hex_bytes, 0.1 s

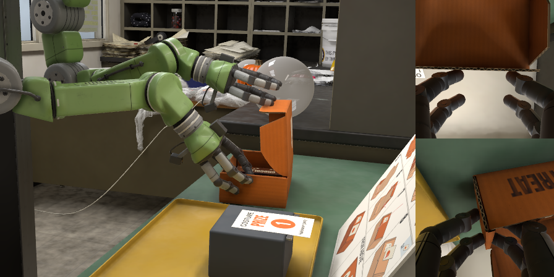R 79 318 1036, 69 73 2, 20 -21 96, 4, tips 18 -11 146, 18 9 146, -18 14 146, -18 -6 146. L 147 145 1155, 94 26 -19, 20 0 98, 52, tips 18 34 147, 18 -34 146, -18 -34 146, -18 34 147. Base. Camera 369, 1 22 98, 100 -3 0

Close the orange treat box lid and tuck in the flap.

800800800800800800FFF8008008008008008008008008008008008008168028217FA92F7EA95C800800800800800800800800800800800800800800800
